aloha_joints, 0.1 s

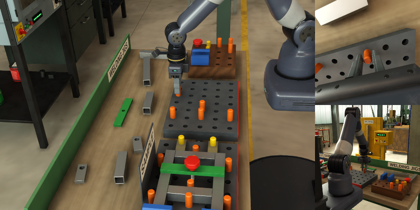R joints -16 45 88 0 48 16, 506 127 68, 0 -1 -100, 0 -100 1, 25. Torso joints 526. Base. Camera 315 1428 842, 17 -82 -54, -98 -17 -6
[-0.278, 0.781, 1.530, -0.006, 0.832, 0.283, 0.23, 0.526, 0.000, 0.000, 0.000]

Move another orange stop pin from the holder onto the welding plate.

[-0.277, 0.736, 1.525, -0.006, 0.882, 0.282, 0.32, 0.526, 0.000, 0.000, 0.000]
